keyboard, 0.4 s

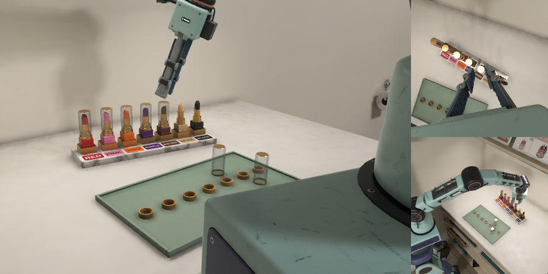R -77 190 853, -34 94 8, 22 0 98, 29. Camera 328, 1 34 94, 100 -4 0

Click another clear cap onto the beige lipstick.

> d41 r8 s56 e2 z3
